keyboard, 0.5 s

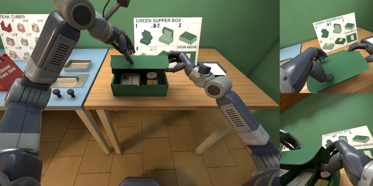R 112 263 458, -84 38 40, 13 -57 81, 40, tips 14 19 125, 21 73 125, 4 76 126, -13 74 122, -28 71 109. L -34 209 427, 47 88 4, -1 4 -100, 65, tips 15 -7 124, 21 -86 125, 4 -87 125, -13 -87 121, -27 -88 109. Base. Head 0 45. Camera 1273, 0 71 71, 100 0 0

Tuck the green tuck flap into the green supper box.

R> d1 x1 L> d14 f10 s4 i2 x1
